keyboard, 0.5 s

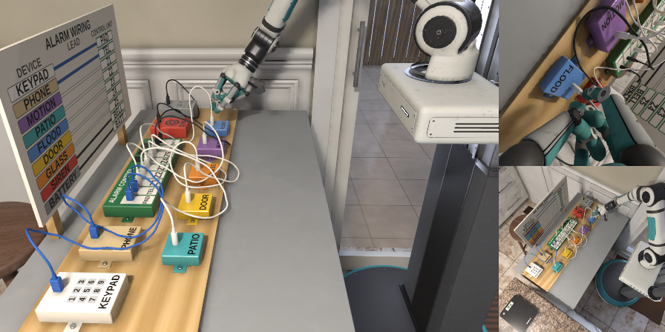R -105 450 1162, -60 74 -30, -80 -54 26, 22, tips 0 32 87, 14 -5 146, -6 -10 126, -8 11 147, 18 4 103. Base. Camera 1377, -1 49 87, 100 1 0

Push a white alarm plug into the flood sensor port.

> d28 r115 w3 i5 e2 j6 z4
